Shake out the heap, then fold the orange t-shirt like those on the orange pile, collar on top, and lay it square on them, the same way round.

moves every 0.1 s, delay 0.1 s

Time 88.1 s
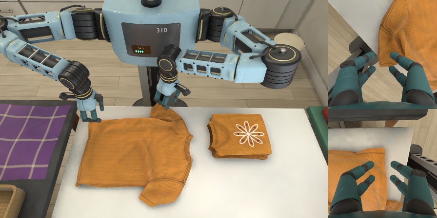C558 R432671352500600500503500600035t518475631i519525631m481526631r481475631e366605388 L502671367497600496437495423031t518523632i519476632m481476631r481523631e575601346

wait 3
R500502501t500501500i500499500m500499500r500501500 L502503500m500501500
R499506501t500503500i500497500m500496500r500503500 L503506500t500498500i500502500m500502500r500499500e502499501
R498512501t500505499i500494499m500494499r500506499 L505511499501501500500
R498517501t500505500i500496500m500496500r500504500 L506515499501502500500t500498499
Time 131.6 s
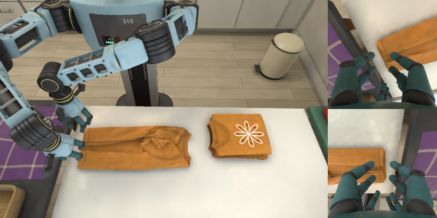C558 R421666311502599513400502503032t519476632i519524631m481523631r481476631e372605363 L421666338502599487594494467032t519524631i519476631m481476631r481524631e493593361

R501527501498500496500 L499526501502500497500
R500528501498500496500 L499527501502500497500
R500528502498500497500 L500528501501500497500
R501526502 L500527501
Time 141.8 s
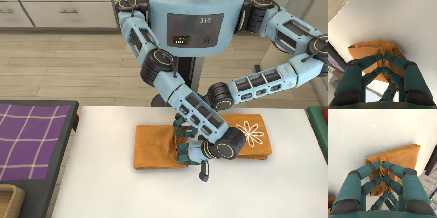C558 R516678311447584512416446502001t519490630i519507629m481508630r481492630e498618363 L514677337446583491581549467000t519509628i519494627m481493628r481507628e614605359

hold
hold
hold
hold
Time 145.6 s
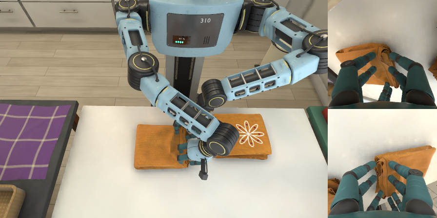C558 R520677311469594511405468502029t519477631i519522631m481522631r481478631e481616357 L518677337468594491590527467031t519524631i519477631m481477631r481523631e606598358

R504495501500500491500t500495500i500505500r500495500 L505495501499500491500t500505500i500494500m500494500r500506500e487490499
R504495501500501491500t500495500i500506500m500506500r500494500 L505495501500500491500t500504500i500495500m500495500r500505500e487490499
R504495502500500491500t500495500i500505500m500505500r500495500 L505496501500500491500t500504500i500495500m500495500r500505500
R503496502500500493500i500504500m500504500r500496500 L503496501500500493500m500497500r500503500
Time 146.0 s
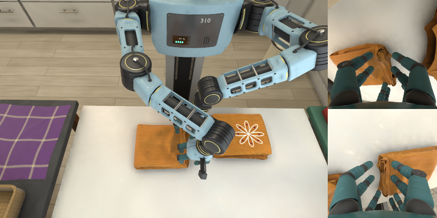C558 R522676311479597511402478503041t519471631i519528631m481528631r481472631e477615356 L520675337478597490593518467042t519529631i519471631m481471631r481529631e602594357

R503497502500500495500 L502497501500500495500
R502498501
Ri500501500r500499500 L501499501
hold
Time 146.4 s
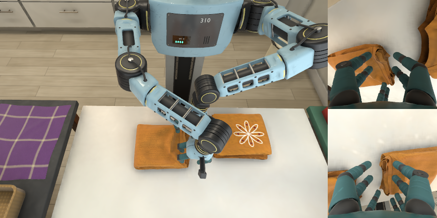C558 R523675311483598511402483503045t519469631i519530631m481531631r481470631e475615356 L521675337482598490593514467045t519531631i519469631m481469631r481531631e600593357

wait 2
R498500502i500501500m500501500r500499500 L499500500500498500500t500501500i500499500m500499500r500501500
R498500502499500501500t500499500i500502500m500502500 L498500500500497501500t500502500i500498500m500498500r500502500
R496500502499500502500 L498500499501495503500
R495499503499500504500t500498500i500502500m500502500r500498500 L497500499502493505500t500502500i500497500m500497500r500503500
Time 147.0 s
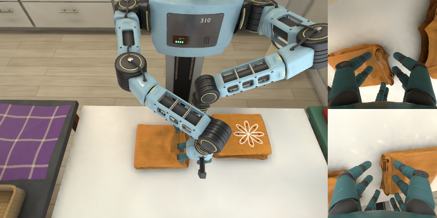C558 R522675311483598511402482503046t519469631i519531631m481531631r481469631e475615356 L521675336482598490594514469047t519532631i519469631m481469631r481531631e600593357

R495500503499500505500 L498501499503492506500t500502500m500498500
R496500503499500505500t500498500i500502500m500502500r500497500 L498502500503491506500t500503500i500497500m500497500r500503500
R496501503499500505500r500498500 L498503500503490506500t500502500m500498500
R497502502500500505500 L498505500503490506500
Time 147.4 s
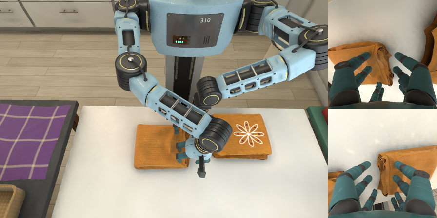C558 R521676311477597510403477503050t519467631i519533631m481533631r481467631e475615356 L520675336476597491595521478052t519534631i519466631m481466631r481534631e603595357

R497507502500500505500 L499509500503493506500
R498513502500500505500 L500513501502496506500
R499516501 L501516501501498505500
R500516502500499503500 L501515501500499504500
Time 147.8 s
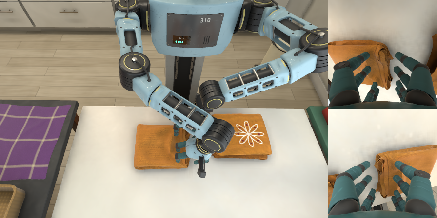C558 R520678312472595510404471503051t519467631i519534631m481534631r481466631e478616356 L519679336470595492595529487053t519535631i519465631m481465631r481535631e605598357

R500511501 L501510501
hold
hold
Rt500499500
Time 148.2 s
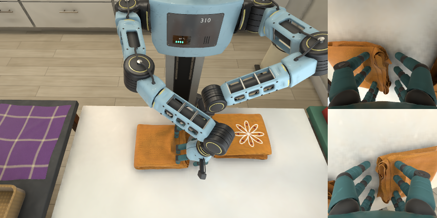C558 R520682312470595510405470502050t519467631i519534631m481534631r481466631e480618357 L520682336468594492594531487053t518534631i519465631m481465631r481535631e606600357

hold
Rt500498500
R498501501t500502500i500496500m500496500r500504500 L498501501500500501500t500498500i500504500m500504500r500496500
R497501501t500506499i500491499m500491499r500509499 Lt500494499i500509499m500509499r500491499
R497502501500501501500t500511498i500483497m500483497r500517497 L497502500500500502500t500489498i500517497m500517497r500483497
R496501501t500517496i500475493m500475493r500525493 L496502500t500482496i500527493m500527493r500474493
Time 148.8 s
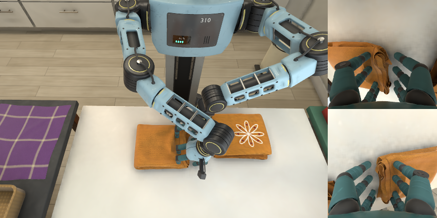C558 R519682312470595510405469502038t519472630i519527630m481526630r481474630e479618357 L520682336467594492594532488040t518529630i519472630m481473630r481528630e606600357

R496501502500500502500t500512498i500483496m500483496r500517496 L496501501t500486498i500520495m500520495r500480495
Rt500496502i500507502m500507502r500493502 L497500502499500501500t500504502i500493502m500493502r500507502
R497500502t500493503i500512504m500512504r500488504 L497501502t500507504i500488505m500487505r500512505
R497500501500500501500i500513504m500512504r500488504 L497501501500500502500t500507503
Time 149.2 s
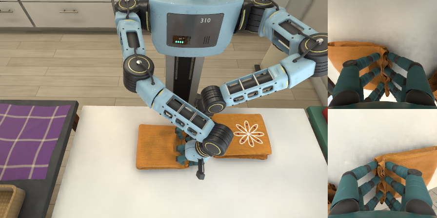C558 R519683312468594510405468503025t519478630i519520630m481519629r481481629e479618357 L518683336466594492594533487026t518523630i519481629m481481629r481519629e605601357

R496501501t500499501i500502501m500501501r500498501 L497502501t500500501i500497502m500497502r500503502
R496502501500500501500t500503500i500493499m500493499r500507499 L496503501t500498500i500503500m500504500r500497500
R496502501500500501500t500509498i500483495m500483495r500517495 L496503501500500501500t500493498i500512496m500513496r500488496
R496502501500500502500t500515495i500474490m500475490r500526490 L495503501t500488496i500521492m500522492r500479492
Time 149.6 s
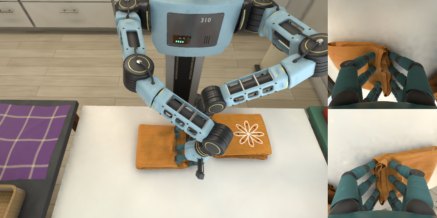C558 R518683312467594509406467503021t519481630i519518630m481517630r481483629e479618357 L518683336465593492593534487024t518520630i519480631m481480631r481520630e605601357

R496502501t500519493i500471486m500471486r500529486 L495503501499500502500t500482493i500529487m500529486r500471487
R496501502t500514495i500480491m500480491r500520491 L496501501t500484494m500523489
R497500502500500501500m500481491 L497501501500500502500i500516493m500518491r500482492
R496500501t500510497i500485494m500482492r500518492 L497501501t500493498i500511496m500514494r500487495
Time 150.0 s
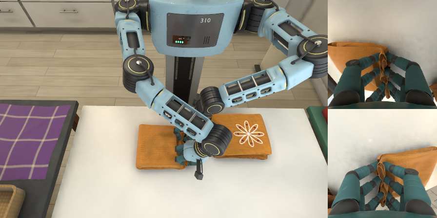C558 R517683312466593509406465503001t519489628i519506627m481509628r481491628e479618357 L516683336463593492593536487002t518511627i519493626m481491627r481509627e605602356

R496501501500500501500t500513494i500480489m500477487r500523487 L497501501500500501500t500489496i500517492m500520490r500482491
R496502501500500501500t500514494i500480489m500477487r500523487 L496501501t500485494i500521489m500524487r500478488
R496502501500500502500t500516492i500477486m500474484r500526484 L496502501500500501500t500483493i500523487m500526485r500476486
Rt500517492r500527484
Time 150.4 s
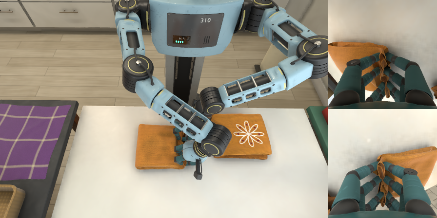C558 R516684312464593509407464502001t519489628i519506627m481509628r481491628e479618357 L515684336462592492592537487002t518511628i519493627m481491628r481509628e604602356

Rm500473484 L498502500500500501500t500483492i500523486m500526484r500475485
Li500524486r500474485
Lm500527484
Ri500476485
Rm500473483 Li500524485
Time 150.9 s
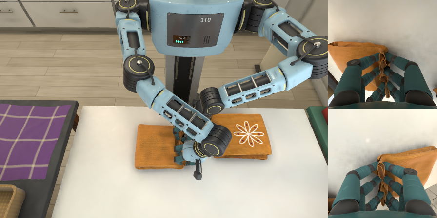C558 R515684312463593509407463503001t519489628i519506627m481508629r481491629e479618357 L515684336461592492592538487002t518511628i519493628m481491629r481509628e605603356

Lm500527483
Lt500483491
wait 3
R498499501 L499499501
R498496501500500499500 L499496501500500498500
R498491501500500497500 L498492501500500497500
R498487501500500496500 L498488501500500496500
R498484501500500495500 L498485501499500495500t500485493i500521488m500524486r500477487
